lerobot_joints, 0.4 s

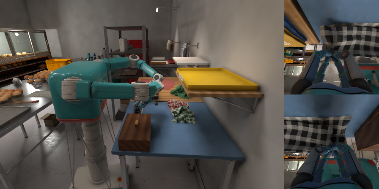R joints 87 14 -84 64 -49 90 27, 355 34 86, -66 11 -74, -64 -61 48, 1, tips 0 -6 123, 10 0 123, 0 8 123, -8 0 120. L joints 89 45 -99 79 -54 101 -10, 393 241 86, -66 13 -74, 38 -79 -48, 2, tips 0 8 123, 8 0 122, 0 -8 123, -8 0 123. Torso joints 407. Base. Camera 327 -928 567, 6 92 -38, 100 -7 -2
{"right_j1.pos": 87.3, "right_j2.pos": 14.2, "right_j3.pos": -84.0, "right_j4.pos": 64.1, "right_j5.pos": -49.5, "right_j6.pos": 89.7, "right_j7.pos": 26.8, "right_grip.pos": 1, "right_thumb_x.pos": 0.0, "right_thumb_y.pos": -6.3, "right_thumb_z.pos": 123.0, "right_index_x.pos": 10.1, "right_index_y.pos": 0.0, "right_index_z.pos": 123.1, "right_middle_x.pos": 0.0, "right_middle_y.pos": 8.4, "right_middle_z.pos": 122.8, "right_ring_x.pos": -7.6, "right_ring_y.pos": 0.0, "right_ring_z.pos": 120.4, "left_j1.pos": 88.7, "left_j2.pos": 45.0, "left_j3.pos": -98.8, "left_j4.pos": 79.3, "left_j5.pos": -54.5, "left_j6.pos": 100.6, "left_j7.pos": -9.6, "left_grip.pos": 2, "left_thumb_x.pos": 0.0, "left_thumb_y.pos": 7.8, "left_thumb_z.pos": 123.3, "left_index_x.pos": 8.0, "left_index_y.pos": 0.0, "left_index_z.pos": 122.3, "left_middle_x.pos": 0.0, "left_middle_y.pos": -8.0, "left_middle_z.pos": 122.7, "left_ring_x.pos": -8.4, "left_ring_y.pos": 0.0, "left_ring_z.pos": 122.7, "t1.pos": 407.4, "forward.pos": 0.0, "left.pos": 0.0, "turn_left.pos": 0.0}

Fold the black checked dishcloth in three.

{"right_j1.pos": 86.8, "right_j2.pos": 14.8, "right_j3.pos": -84.3, "right_j4.pos": 68.1, "right_j5.pos": -49.9, "right_j6.pos": 87.3, "right_j7.pos": 29.1, "right_grip.pos": 0, "right_thumb_x.pos": 0.0, "right_thumb_y.pos": 24.0, "right_thumb_z.pos": 96.7, "right_index_x.pos": -28.0, "right_index_y.pos": 0.0, "right_index_z.pos": 84.7, "right_middle_x.pos": 0.0, "right_middle_y.pos": -29.9, "right_middle_z.pos": 84.1, "right_ring_x.pos": 24.2, "right_ring_y.pos": 0.0, "right_ring_z.pos": 89.5, "left_j1.pos": 88.1, "left_j2.pos": 46.9, "left_j3.pos": -98.9, "left_j4.pos": 83.7, "left_j5.pos": -54.9, "left_j6.pos": 98.7, "left_j7.pos": -7.6, "left_grip.pos": 0, "left_thumb_x.pos": 0.0, "left_thumb_y.pos": -22.2, "left_thumb_z.pos": 97.9, "left_index_x.pos": -28.8, "left_index_y.pos": 0.0, "left_index_z.pos": 85.2, "left_middle_x.pos": 0.0, "left_middle_y.pos": 29.8, "left_middle_z.pos": 83.9, "left_ring_x.pos": 31.6, "left_ring_y.pos": 0.0, "left_ring_z.pos": 83.7, "t1.pos": 407.4, "forward.pos": 0.0, "left.pos": 0.0, "turn_left.pos": 0.0}
